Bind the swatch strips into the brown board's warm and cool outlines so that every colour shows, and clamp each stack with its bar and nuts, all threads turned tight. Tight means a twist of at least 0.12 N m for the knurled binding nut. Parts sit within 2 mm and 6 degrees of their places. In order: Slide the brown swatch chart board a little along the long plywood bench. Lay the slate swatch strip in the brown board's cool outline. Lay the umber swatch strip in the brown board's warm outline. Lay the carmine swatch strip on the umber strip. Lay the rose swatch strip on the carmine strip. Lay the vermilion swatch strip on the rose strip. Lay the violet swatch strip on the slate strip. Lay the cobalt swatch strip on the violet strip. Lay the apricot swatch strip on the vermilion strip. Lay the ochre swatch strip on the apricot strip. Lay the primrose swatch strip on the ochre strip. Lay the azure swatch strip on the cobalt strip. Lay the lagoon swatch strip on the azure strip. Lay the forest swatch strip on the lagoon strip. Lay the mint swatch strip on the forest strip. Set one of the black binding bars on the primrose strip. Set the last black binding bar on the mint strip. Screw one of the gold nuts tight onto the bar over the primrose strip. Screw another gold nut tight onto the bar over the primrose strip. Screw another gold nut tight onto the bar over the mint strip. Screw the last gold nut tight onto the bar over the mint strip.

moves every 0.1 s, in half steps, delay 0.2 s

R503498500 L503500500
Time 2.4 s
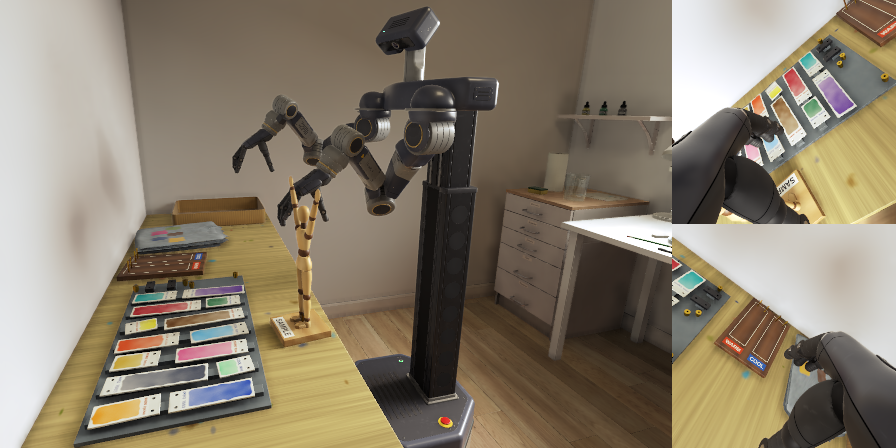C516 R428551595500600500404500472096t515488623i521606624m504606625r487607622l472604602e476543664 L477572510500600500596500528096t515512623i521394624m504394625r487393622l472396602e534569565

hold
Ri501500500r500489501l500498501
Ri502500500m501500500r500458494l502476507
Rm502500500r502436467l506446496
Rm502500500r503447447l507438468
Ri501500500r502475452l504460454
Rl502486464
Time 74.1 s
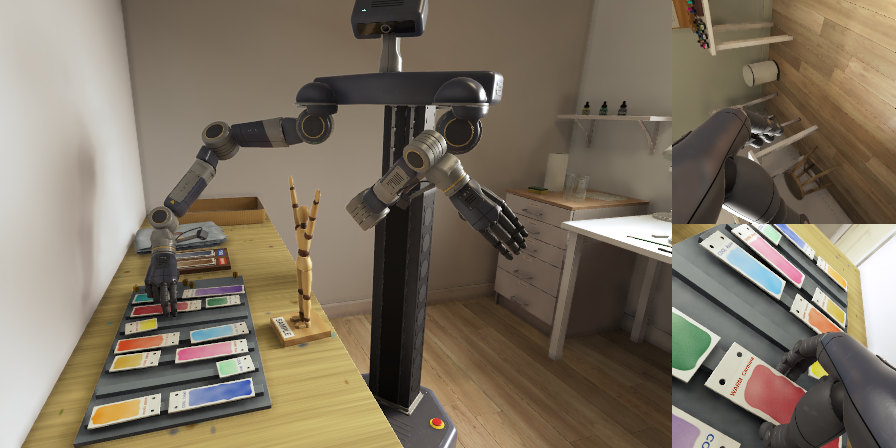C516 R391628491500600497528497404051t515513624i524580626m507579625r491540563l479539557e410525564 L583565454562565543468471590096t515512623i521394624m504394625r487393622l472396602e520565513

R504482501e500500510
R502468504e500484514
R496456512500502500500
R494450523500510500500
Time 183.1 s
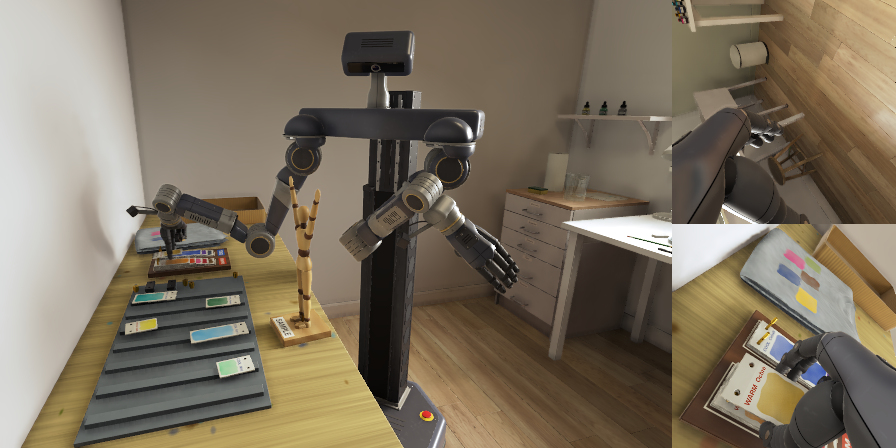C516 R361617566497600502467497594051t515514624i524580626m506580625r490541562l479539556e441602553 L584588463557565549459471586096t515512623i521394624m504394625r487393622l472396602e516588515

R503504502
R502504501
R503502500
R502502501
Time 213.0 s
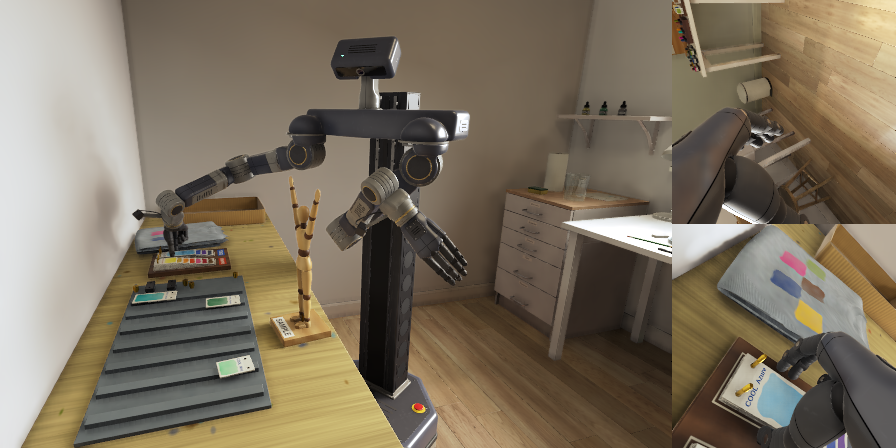C516 R353624587499600503467497594060t515509624i524584625m506584625r490540566l479539559e410553619 L562588473567565536478471593096t515512623i521394624m504394625r487393622l472396602e506589538

R506448487500492500500t500502500r499500500l500500501
R512462466500470500500t500504500r500500499l500500499
R517482446500444500500t500499500r500500501l500500501e502478511
R520494431500422500500e506476516
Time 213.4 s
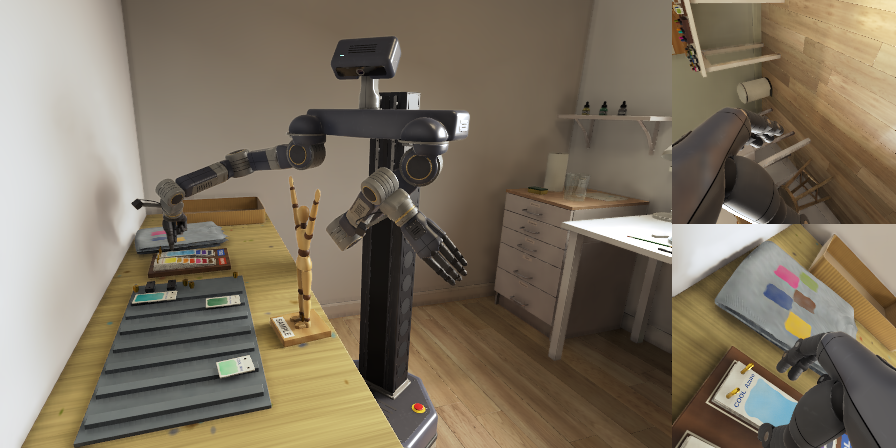C516 R354615584499600503457497590056t515512624i524583625m506583625r490540566l479539559e410549621 L562588473567565536478471593096t515512623i521394624m504394625r487393622l472396602e506589538

R523496423500410500500e509478521
R525498420500404500500e511478523
R525498420500402500500e513478524
R523498419498402499500e512480521
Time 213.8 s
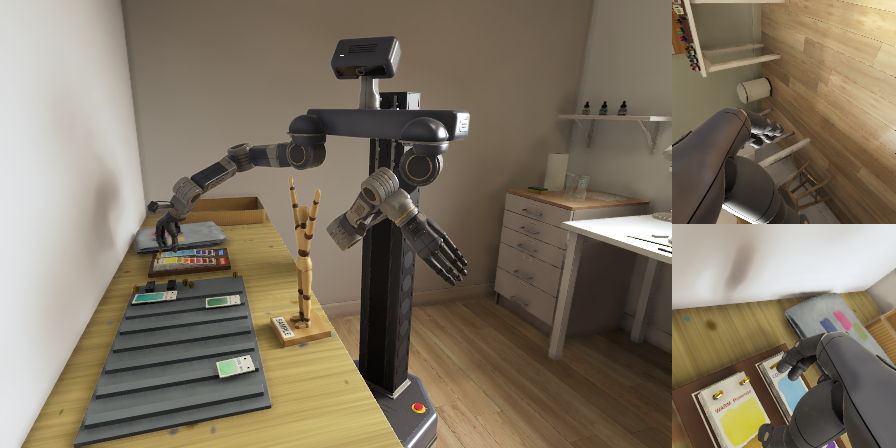C516 R358614567497600502411497546056t515511624i524583625m506582625r490540567l479539560e412543625 L562588473567565536478471593096t515512623i521394624m504394625r487393622l472396602e506589538

R523498419497404500500e510480517
R523498419497404500500e503472507
R522498420500404500500e493466495
R519498432500416500500e486460478
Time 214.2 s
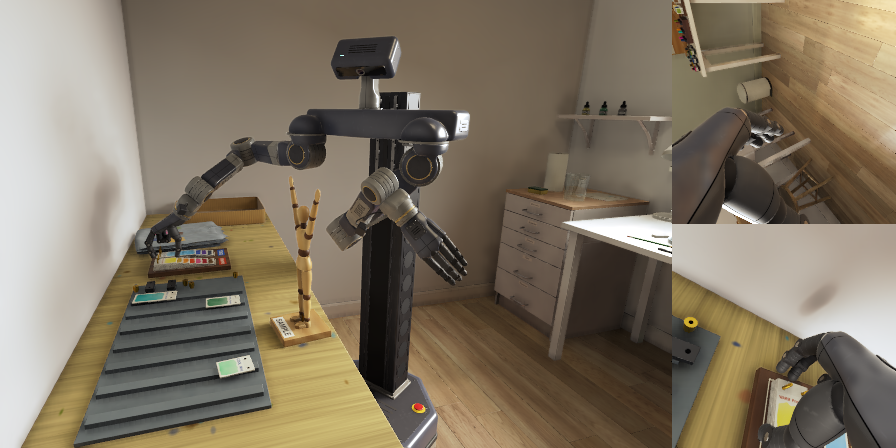C516 R363614549497600500404497474056t515511624i524583625m506582625r490540567l479539560e414538628 L562588473567565536478471593096t515512623i521394624m504394625r487393622l472396602e506589538

R516498443497430500500e484456474
R513496448497438500500e481462464
R510496451497442500500e481484464
R511498454499446502500e488528482
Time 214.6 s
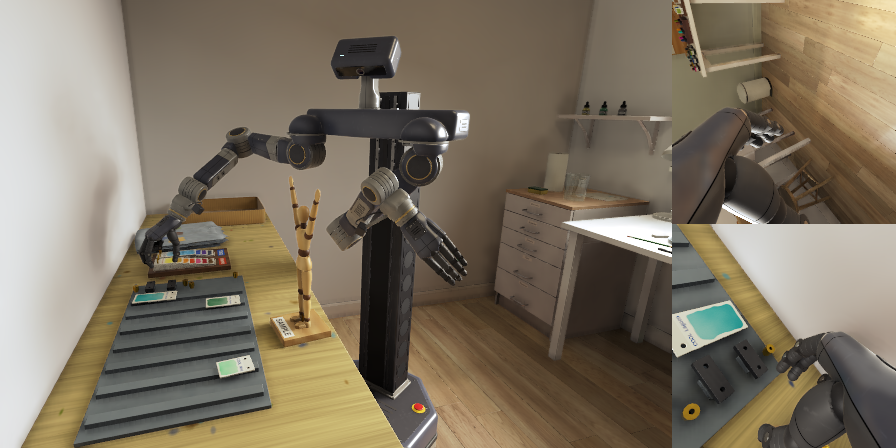C516 R367614534498600498437497422056t515511624i524583625m506582625r490540567l479539560e410529622 L562588473567565536478471593096t515512623i521394624m504394625r487393622l472396602e507589538

R512502455500448500500e495580494
R515502452500442500500e500616490
R516506443500428500500e496624458
R520512433500418500500
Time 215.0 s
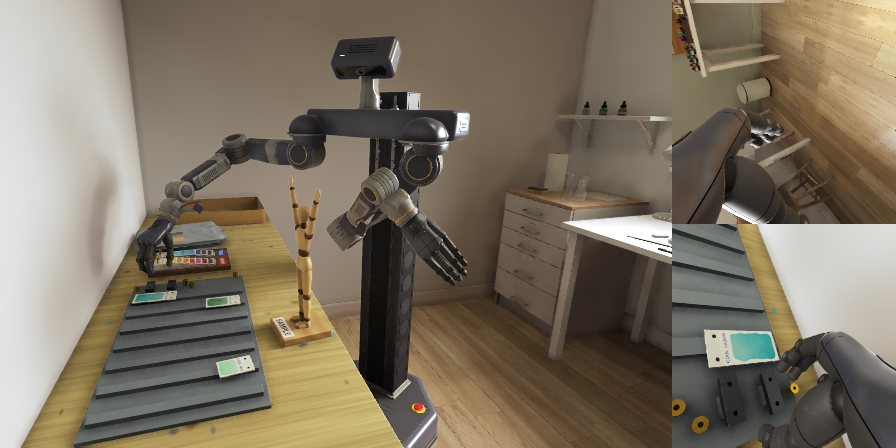C516 R369615525499600497469497405056t515511624i524583625m506582625r490540567l479539560e408543619 L562588473567565536478471593096t515512623i521394624m504394625r487393622l472396602e507589538

R521518429499424502500
R520524433499438502500
R515528454499464502500
R509526477
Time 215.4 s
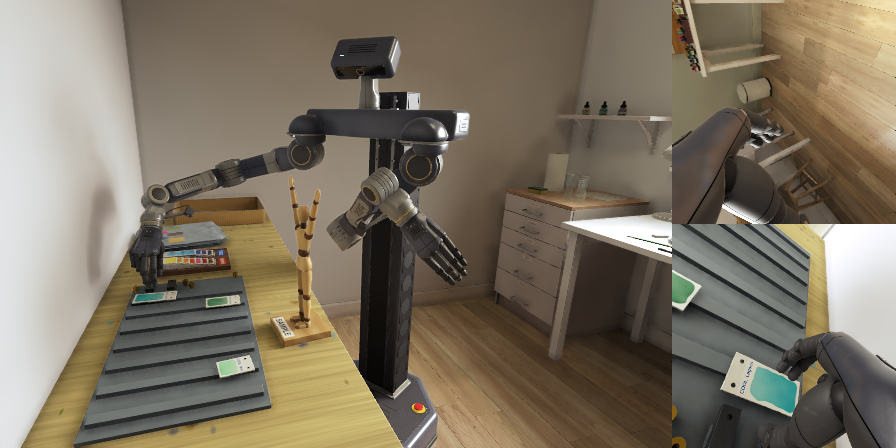C516 R372619510501600497523497403056t515511624i524583625m506582625r490540567l479539560e404558600 L562588473567565536478471593096t515512623i521394624m504394625r487393622l472396602e507589538

R505514493
hold
hold
hold
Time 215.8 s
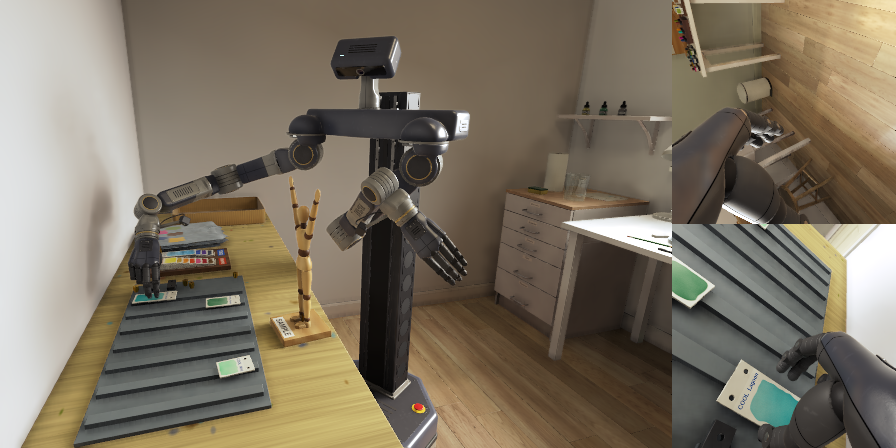C516 R373623507501600496528496404056t515511624i524583625m506582625r490540567l479539560e404560596 L562588473567565536478471593096t515512623i521394624m504394625r487393622l472396602e507589538

R500508500
R500516500e499502492
R501520498
R500518500
R502514501
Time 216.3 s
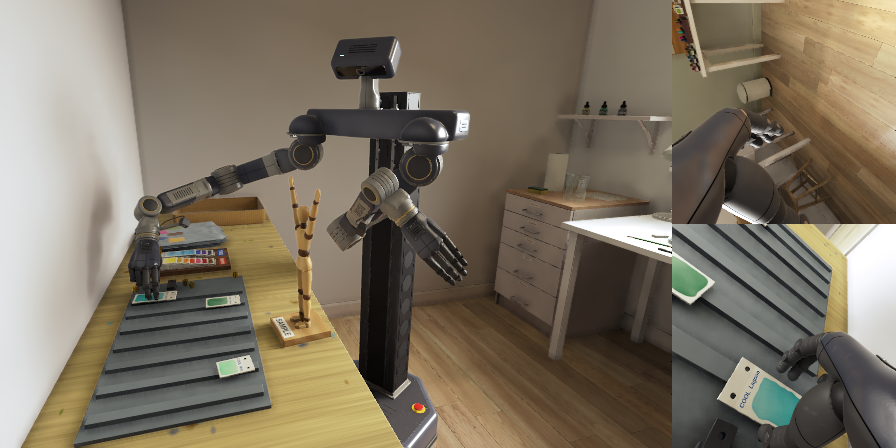C516 R373625506501600497528496404056t515511624i524583625m506582625r490540567l479539560e404561595 L562588473567565536478471593096t515512623i521394624m504394625r487393622l472396602e507589538

R504506501t500504500i500496500m500496500
R503500500502500501500t500505500i500495500m500495500
Ri500495500
Rt500501500i500499500m501500500r500500499
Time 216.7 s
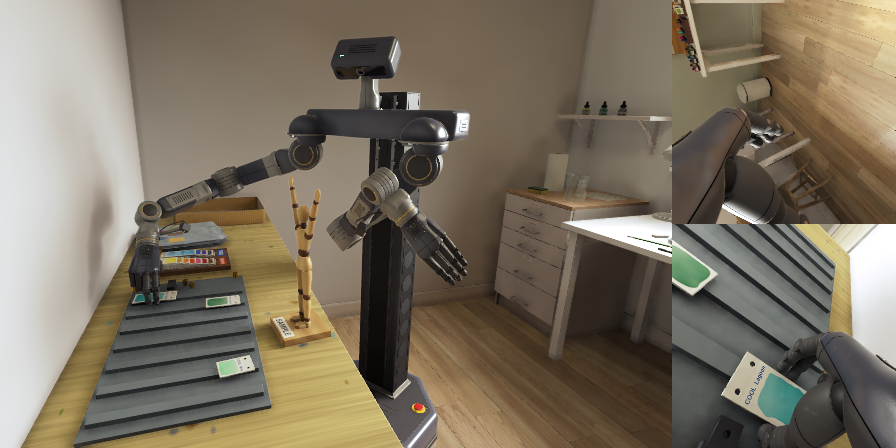C516 R373628506501600497528497404052t515513624i524580625m506580625r490540567l479539560e404562594 L562588473567565536478471593096t515512623i521394624m504394625r487393622l472396602e507589538

Rt500504500m500499500r500500498l500500498
Rr500500497
Rt500505500i500498500r500500497l500500497
Rm500498500r500500497
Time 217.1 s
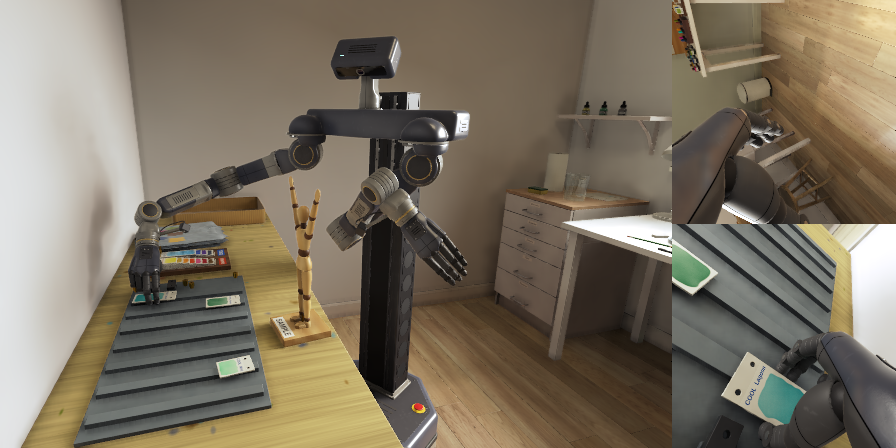C516 R373628506501600497528497404052t515513625i524580626m506580625r490540565l479539559e404562594 L562588473567565536478471593096t515512623i521394624m504394625r487393622l472396602e507589538

hold
hold
R504496501
R504484501
R502468504
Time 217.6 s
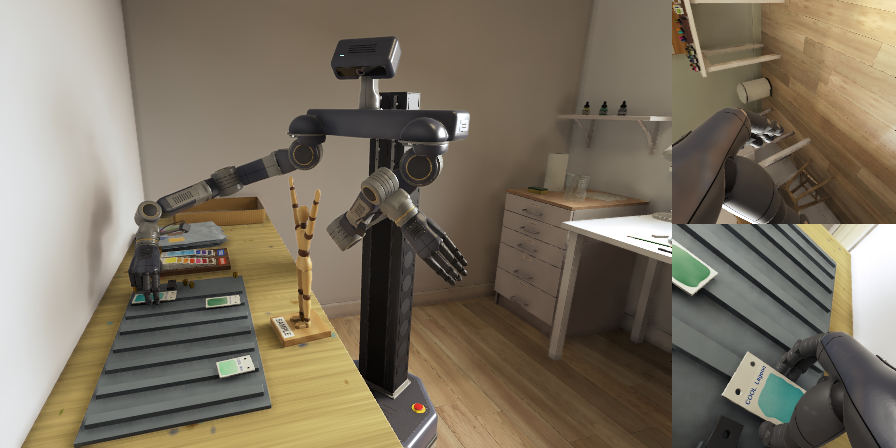C516 R373628506501600497528497404051t515514625i524580626m506580626r490540562l478539556e404562594 L562588473567565536478471593096t515512623i521394624m504394625r487393622l472396602e507589538

R498456513500504500500
R495454528500512500500
R490460545500538500500e507472566
R487470560500564500500e517464590
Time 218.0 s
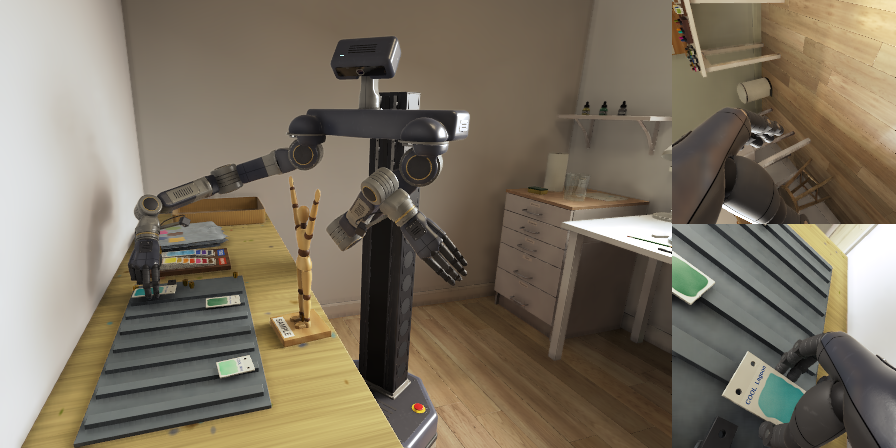C516 R372620509500600497524497403051t515514625i524580626m506580626r490540562l478539556e404558599 L562588473567565536478471593096t515512623i521394624m504394625r487393622l472396602e507589538

R486478564498574499500e522460589
R488484562498576499500e521452574
R490490559500574500500e518448557
R491492555500570500500e517462542
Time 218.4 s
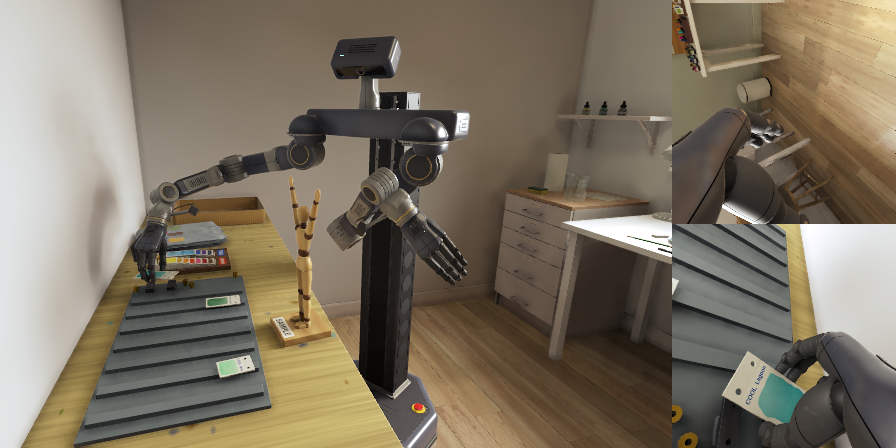C516 R369615521499600497479497402051t515514625i524580626m506580626r490540562l478539556e409549618 L562588473567565536478471593096t515512623i521394624m504394625r487393622l472396602e507589538

R489494554500568500500
R487496560501572498500
R484498567500580500500
R482498571500588500500
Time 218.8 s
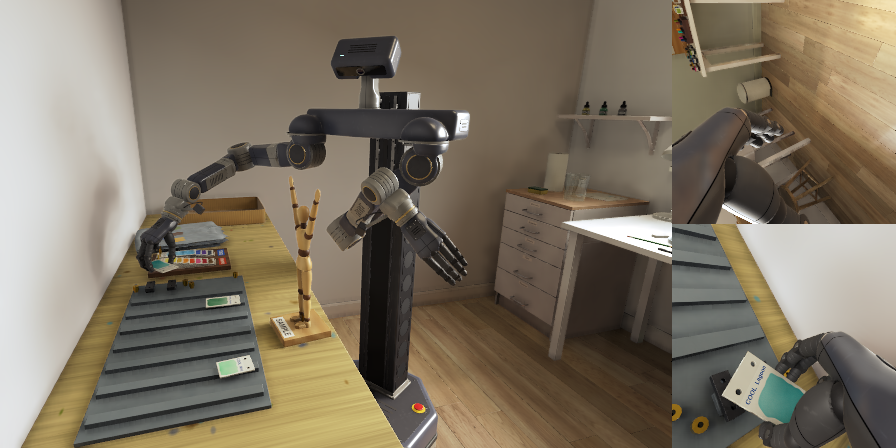C516 R367614534498600498433497426051t515514625i524580626m506580626r490540562l478539556e413544626 L562588473567565536478471593096t515512623i521394624m504394625r487393622l472396602e507589538

R481496575500594500500e511536505
R480496577500596500500e502530494
R479498578502594501500e494524484
R482500578502594501500e490524476
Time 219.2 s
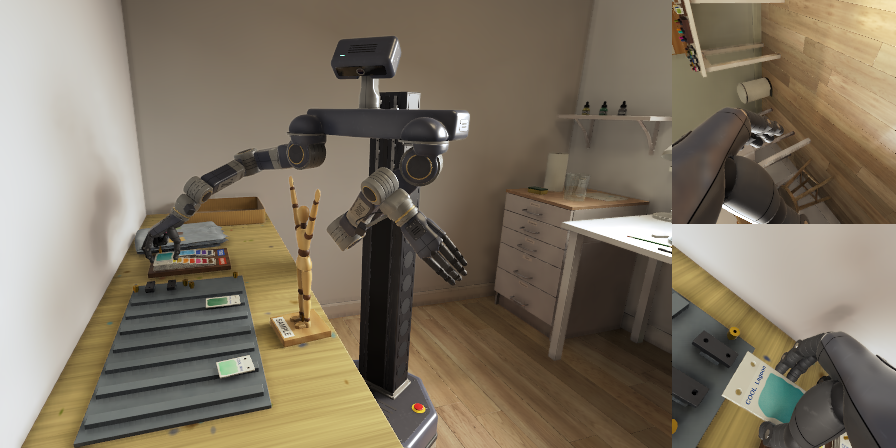C516 R363614550497600499401497484051t515514625i524580626m506580626r490540562l478539556e416552629 L562588473567565536478471593096t515512623i521394624m504394625r487393622l472396602e506589538

R483500579501596498500e486522471
R483500579501596498500e484520467
R482500578501596498500e484518464
R484502574501588498500e488518469
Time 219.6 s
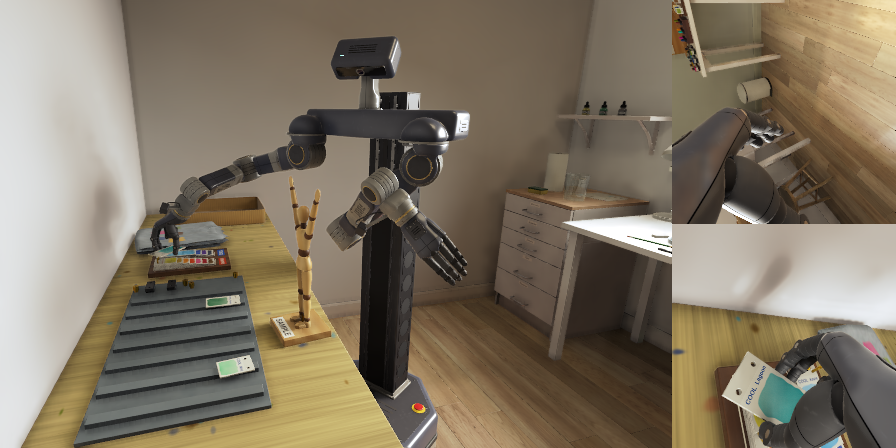C516 R358614567497600500415497553051t515514625i524580626m506580626r490540562l478539556e414557624 L562588473567565536478471593096t515512623i521394624m504394625r487393622l472396602e507589538

R486504571501576498500e490514476
R490508559501554498500t501504500i499498500m500497499r500501499l501501499
R493512541501526498500
R497512522
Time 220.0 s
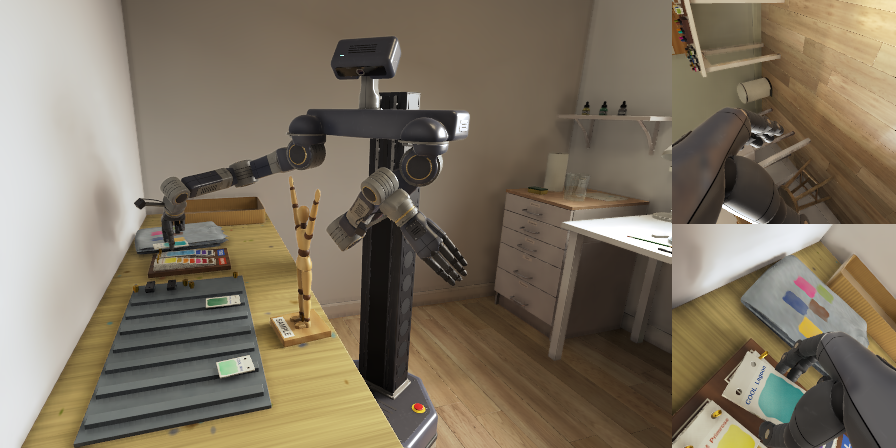C516 R355615583499600502461497592051t515514625i524580626m506580626r490540562l478539556e413560620 L562588473567565536478471593096t515512623i521394624m504394625r487393622l472396602e507589538

R500504510502500501500
hold
R503498500
hold
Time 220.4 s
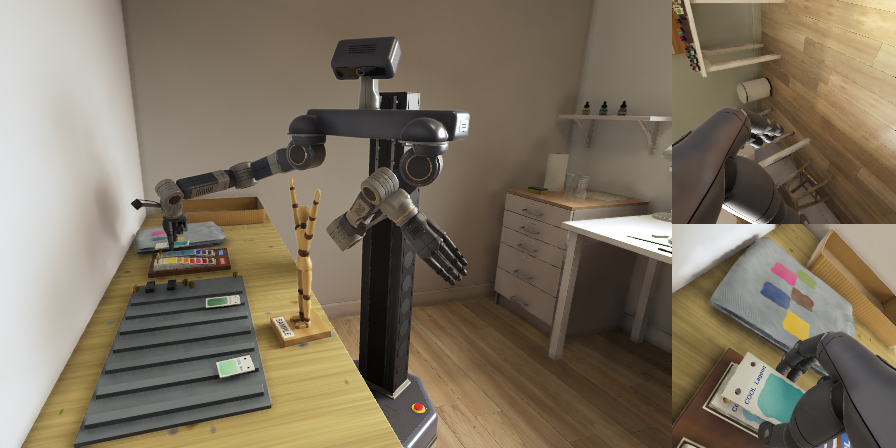C516 R354617588499600503467497594051t516513625i523580626m506579625r490541561l479540556e413561620 L562588473567565536478471593096t515512623i521394624m504394625r487393622l472396602e506589538

hold
R502500501499498502500
R503504502498496503500
R503504502
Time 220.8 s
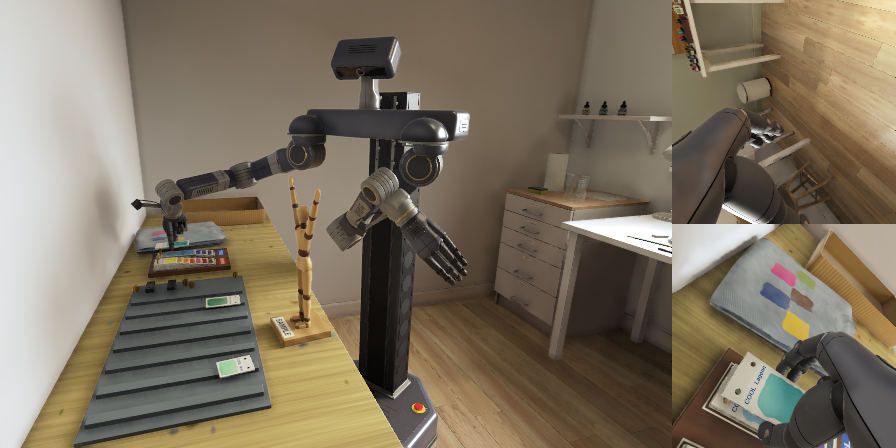C516 R354617588499600503467497594051t516513625i523580626m506579625r490541561l479540556e414561620 L562588473567565536478471593096t515512623i521394624m504394625r487393622l472396602e507589538

R503504500499498502500
hold
R504502498
R503502500
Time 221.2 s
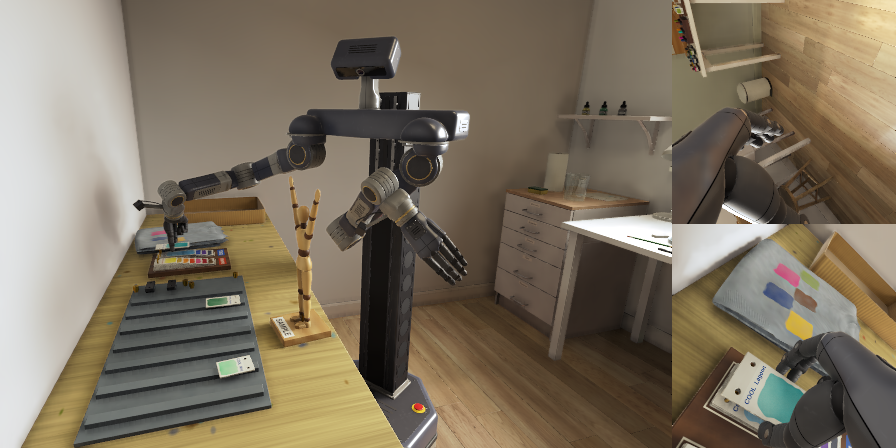C516 R354618588497600502465497594051t516513625i523580626m506579625r490541561l479540556e415562621 L562588473567565536478471593096t515512623i521394624m504394625r487393622l472396602e507589538

R500502503
R500500503
R503500500t499504500i500498500m500499500
hold
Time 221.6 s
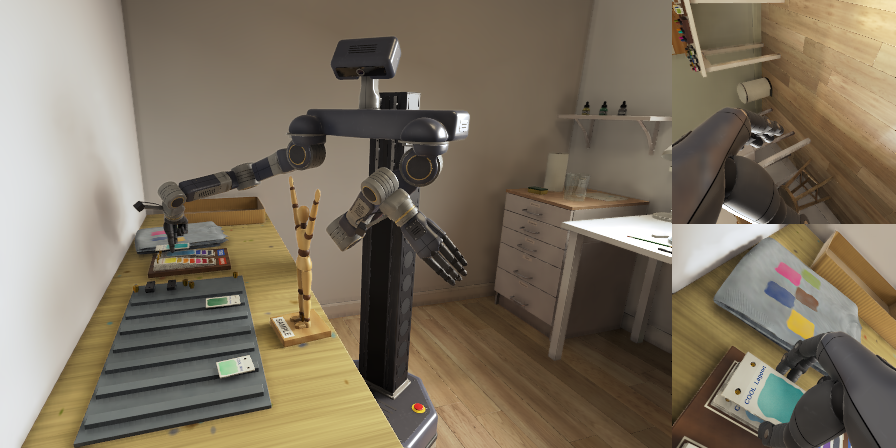C516 R354619588497600502465497594051t516513625i523579626m506579625r490541561l479540556e415562621 L562588473567565536478471593096t515512623i521394624m504394625r487393622l472396602e507589538

hold
hold
R502504501
R502510501
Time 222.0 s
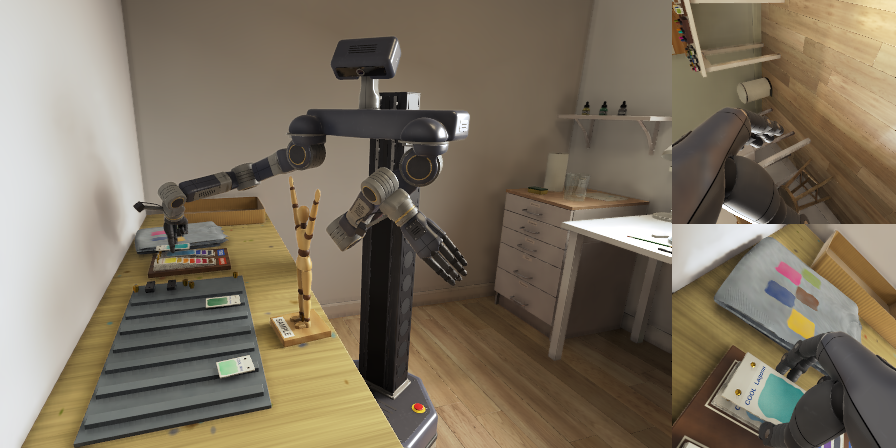C516 R354619588497600502465497594051t515513625i524580626m506580625r490541561l479540556e415562621 L562588473567565536478471593096t515512623i521394624m504394625r487393622l472396602e507589538

R503510500
R501508498
R503506500
R503506502
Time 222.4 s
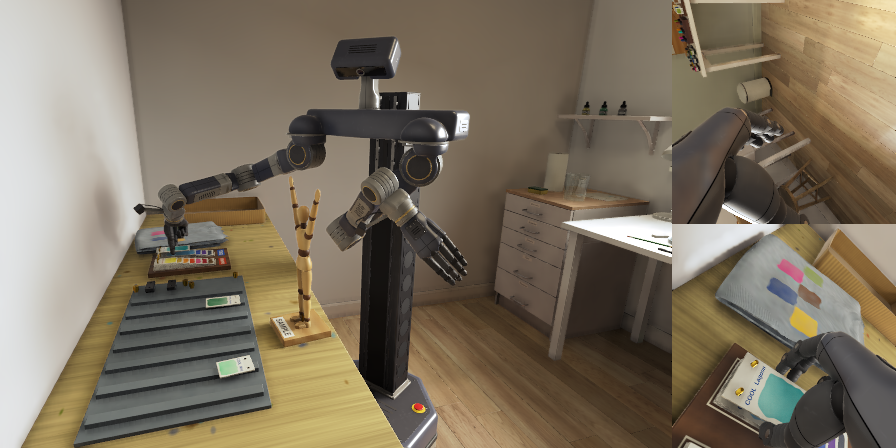C516 R354622588497600502465497594051t515513625i524580626m506580625r490541561l479540556e415563621 L562588473567565536478471593096t515512623i521394624m504394625r487393622l472396602e506589538

R503506502
R504506501
R504506501
R503508500i500499500
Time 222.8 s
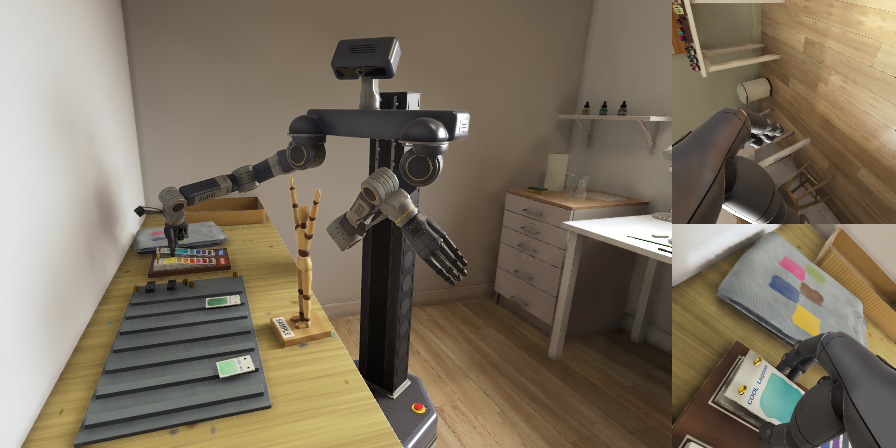C516 R354623588497600502465497594051t515513625i524579626m506580625r490541561l479540556e415564621 L562588473567565536478471593096t515512623i521394624m504394625r487393622l472396602e507589538

Rt500501500m500499500
R503502500t500499500i500502500m500501500
R502502501t500497500i500503500m500503500
Rt500496500i500505500m500504500
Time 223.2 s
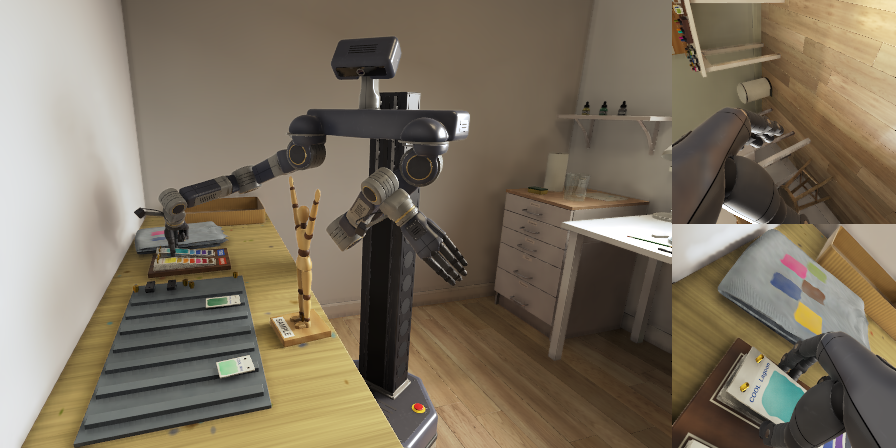C516 R354625588497600502465498594052t515513625i524580626m506580625r490541561l479540556e415565620 L562588473567565536478471593096t515512623i521394624m504394625r487393622l472396602e507589538

Rt500496500m500504500
Ri500503500r500500501
R503494500r500500502l500500502
R503480500r500499503e494486501
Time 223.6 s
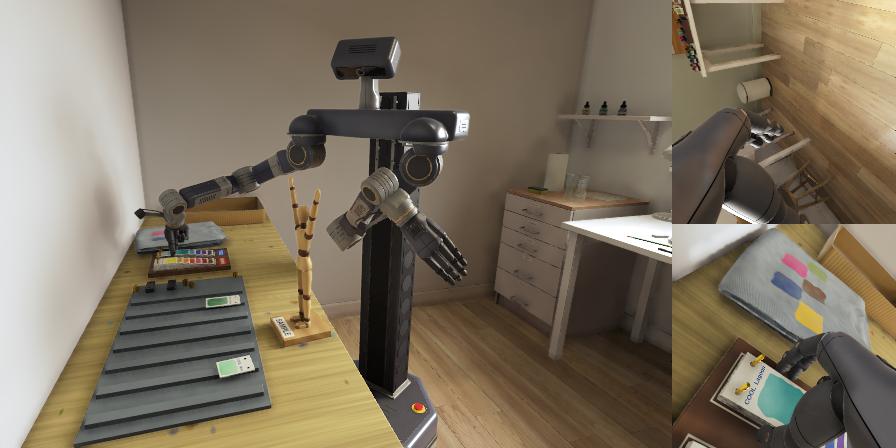C516 R354625588497600502465497594059t515509625i524584626m506584625r490541561l479540556e415565620 L562588473567565536478471593096t515512623i521394624m504394625r487393622l472396602e507589538

R503466500t500502500i500498500m500498500r500499504l500499504e492480501
R506454495500498500500t500503500i500499500r499500502l500499502e494480505
R516452484500492500500t500501500i500498500r499500502l500499502e495482507
R531466463500470500500t500502500m500498500r499500500e504486515
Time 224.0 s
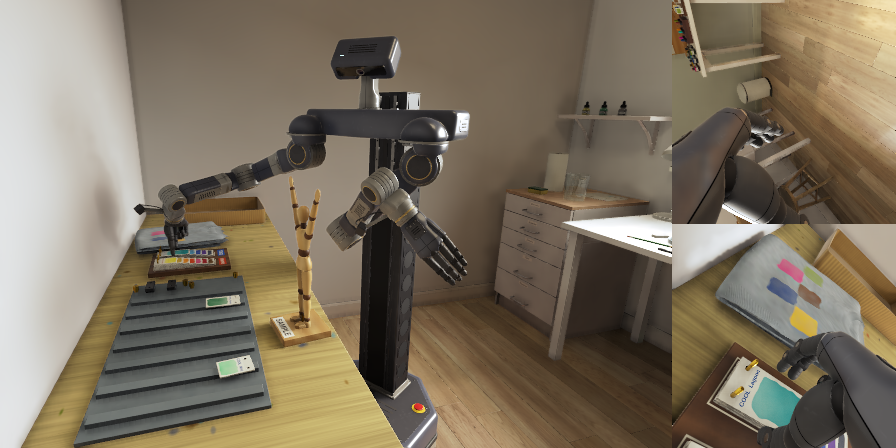C516 R354619587497600502464497593058t515510625i524583626m506583625r490540565l479540559e414562621 L562588473567565536478471593096t515512623i521394624m504394625r487393622l472396602e507589538

R547482445500446500500i500498500r500500498l500500498e511492520
R560492430500424500500t500500499i500499500m500499500r501500500l501500500e516490529
R568496418500410500500i500500499m500501500r500500501e517484532
R571498413501404498500i500501500l500500501e515482530
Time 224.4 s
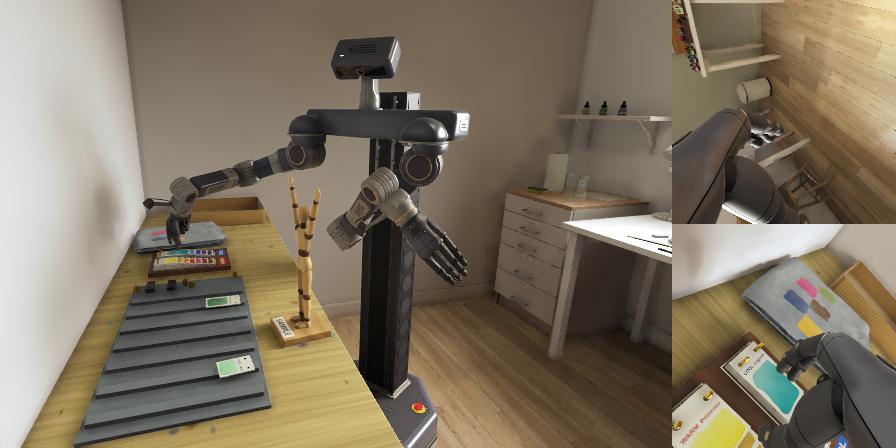C516 R365614573497600501426497567055t515512625i524582626m506581625r490540565l479539559e417559626 L562588473567565536478471593096t515512623i521394624m504394625r487393622l472396602e507589538

R571500413501402498500i500501500e513478526
R571500413500402500500e511474525
R571498413498402499500e508472520
R571498413498402499500e501468513
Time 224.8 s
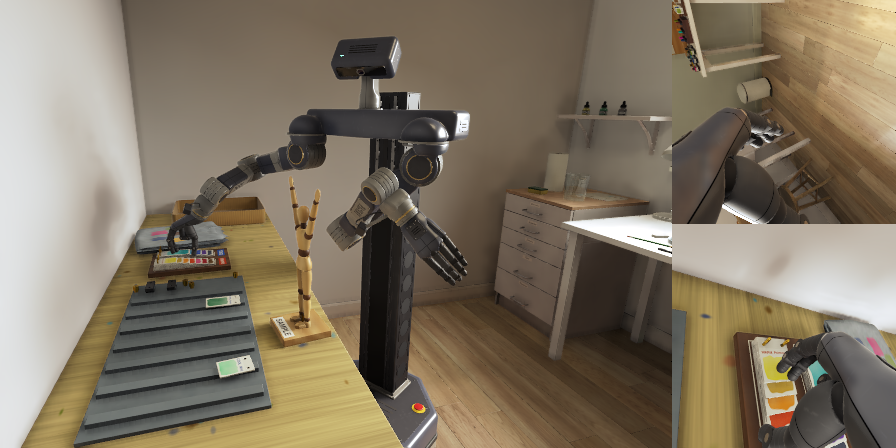C516 R378614556497600500400497508057t515511624i524583626m506582625r490540566l478539559e419554631 L562588473567565536478471593096t515512623i521394624m504394625r487393622l472396602e507589538

R569500414500402500500e488460499
R569504414500402500500e476450485
R570506412498402499500e464442465
R570508412498402499500e451428441
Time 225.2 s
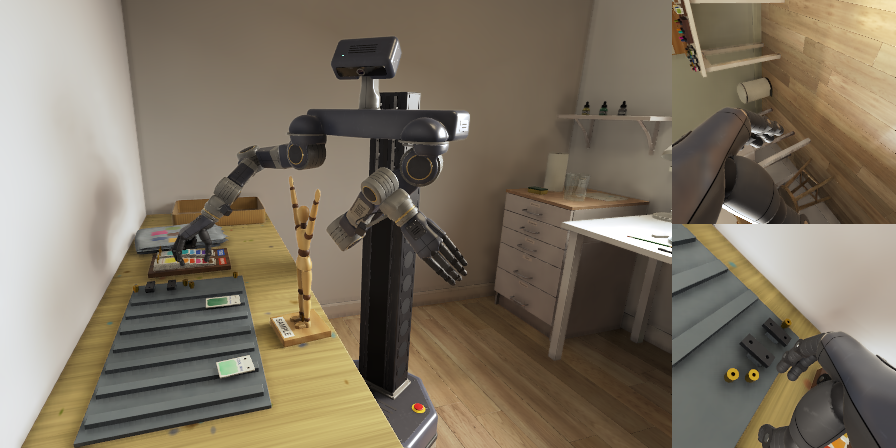C516 R393615537498600499421498438057t515511624i524583626m506582625r490540566l478539559e417545631 L562588473567565536478471593096t515512623i521394624m504394625r487393622l472396602e507589538

R565508416498406499500e445408412
R548506436497428500500e456410407
R532502454497452500500
R525502464497462500500e482436418
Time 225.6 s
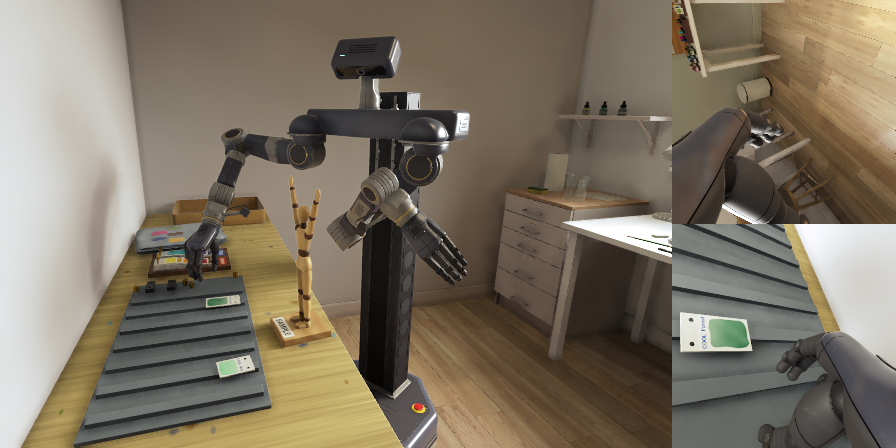C516 R407617520500600498477498403057t515511624i524583626m506582625r490540566l478539559e406528614 L562588473567565536478471593096t515512623i521394624m504394625r487393622l472396602e507589538

R523502465499464502500e487480446
R525502461499462502500e488546482
R540508450500454500500e486594492
R551514443498448499500e486600471
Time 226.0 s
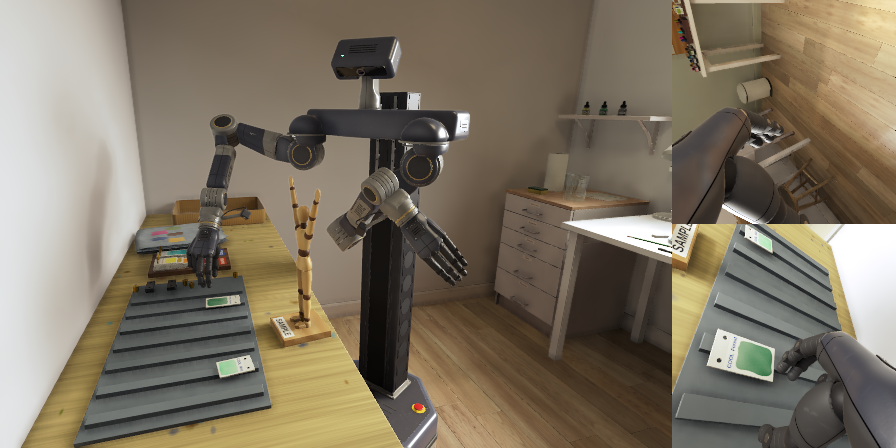C516 R413618510500600497510497401057t515511624i524583626m506582625r490540566l478539559e402524603 L562588473567565536478471593096t515512623i521394624m504394625r487393622l472396602e507589538

R542520451500464500500e490568459
R525522471499486502500e494530467
R514514488
hold
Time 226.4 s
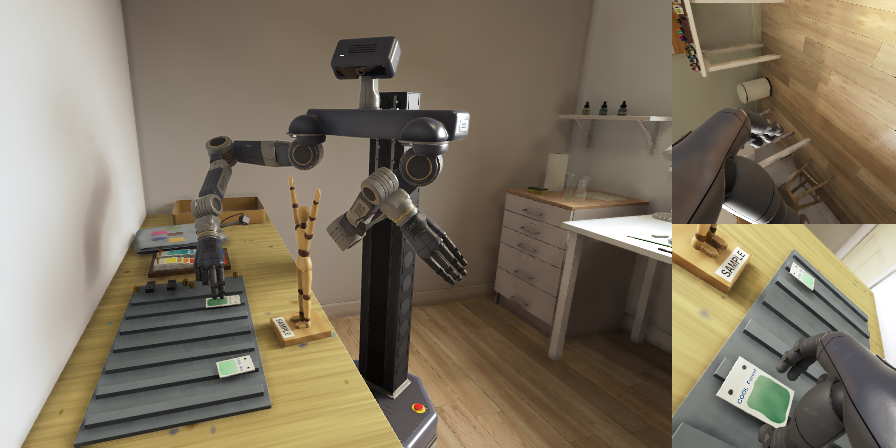C516 R420622501501600497531497405057t515511624i524583626m506582625r490540566l478539559e400539597 L562588473567565536478471593096t515512623i521394624m504394625r487393622l472396602e507589538

hold
hold
hold
hold
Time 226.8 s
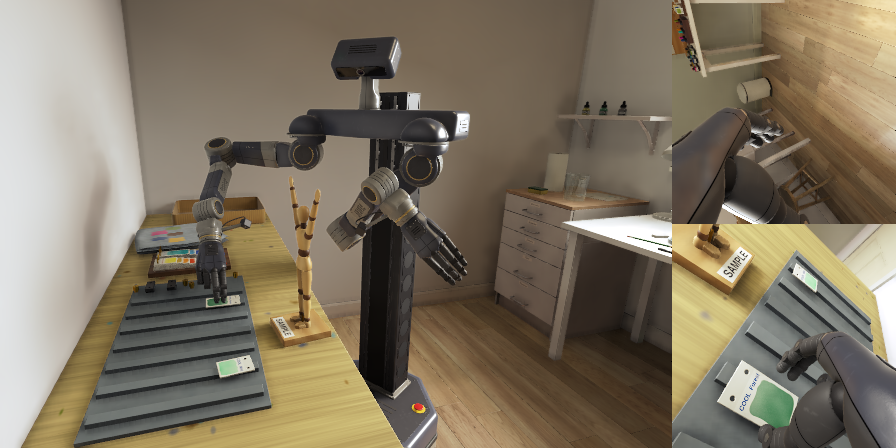C516 R420623501501600497530497405057t515511624i524583626m506582625r490540566l478539559e400539596 L562588473567565536478471593096t515512623i521394624m504394625r487393622l472396602e507589538

R500508500
R500518500
R501522498
R501520498
R502512501
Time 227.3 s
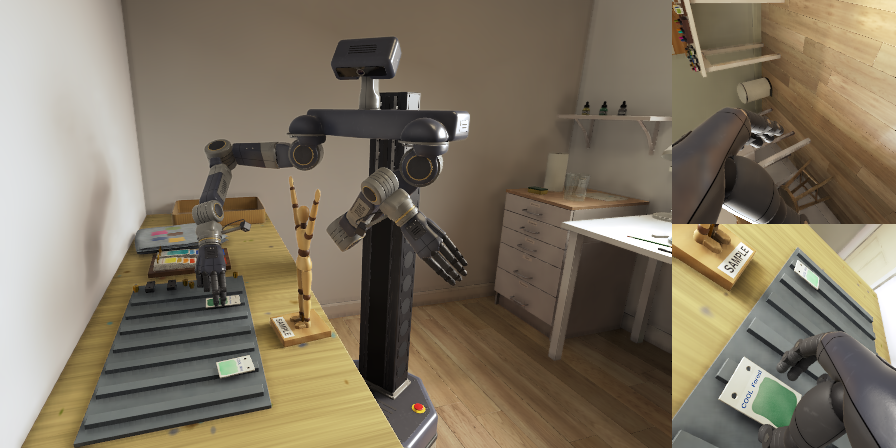C516 R420626501501600497530497405057t515511624i524583626m506582625r490540566l478539559e400542596 L562588473567565536478471593096t515512623i521394624m504394625r487393622l472396602e507589538

R502506501t500505501i500496500m500496500
Ri500495500m500495500
Rt500505500m500495500
Rt500502500i500499500m500499500
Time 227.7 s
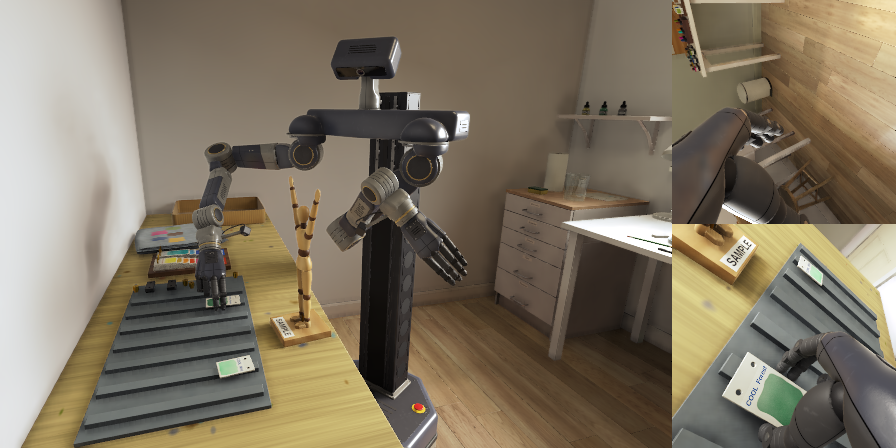C516 R419628501501600497530497405052t515513625i524580626m506580626r490540566l478539559e400543595 L562588473567565536478471593096t515512623i521394624m504394625r487393622l472396602e507589538

Rt500504499r500501498l501500499
Rr500500497l501500498
Ri500499499m500498499l501500497
Rt500504500i500498500m500497499r500500497
hold
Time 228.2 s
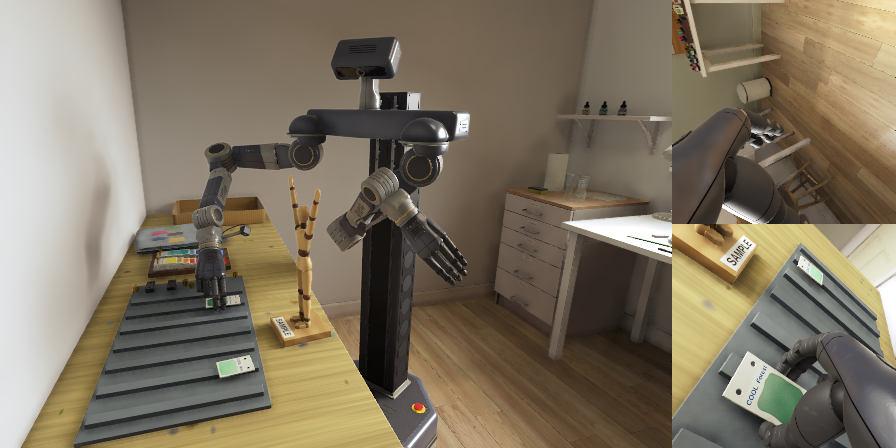C516 R419628501501600497530497405051t515514624i524580626m506580626r490540564l479539558e400543595 L562588473567565536478471593096t515512623i521394624m504394625r487393622l472396602e507589538

hold
R503496500
R503482500
R502468504
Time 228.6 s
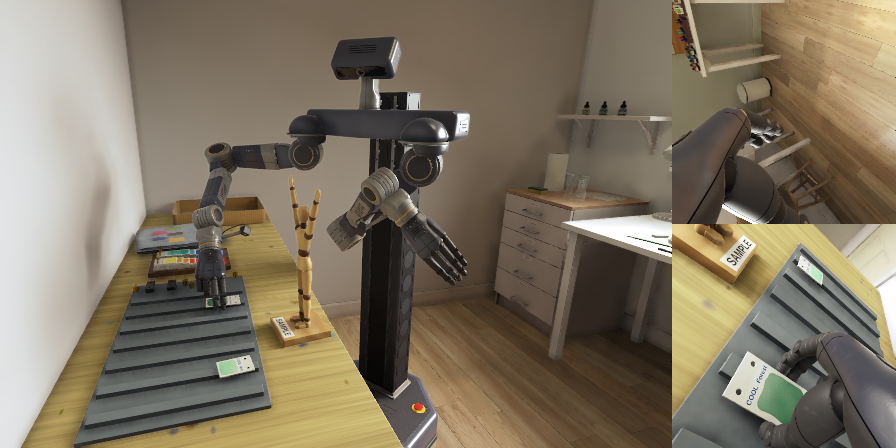C516 R419628501501600497530497405051t515514624i524580626m506580625r490540562l479539556e400543595 L562588473567565536478471593096t515512623i521394624m504394625r487393622l472396602e507589538

R491460516500504500500e501468516
R480460528500510500500e504462532
R476470534500524500500
R472482539500538500500
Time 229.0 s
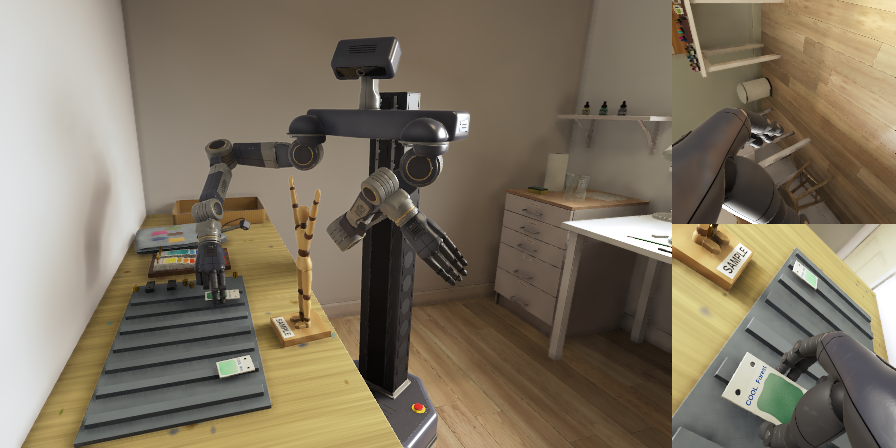C516 R418621503501600497528497404051t515514624i524580626m506580625r490540562l479539556e401537600 L562588473567565536478471593096t515512623i521394624m504394625r487393622l472396602e507589538

R471490541502542501500
R472490539501542498500e511446515
R475492539501544498500e513500544
R474494540500546500500e517544569
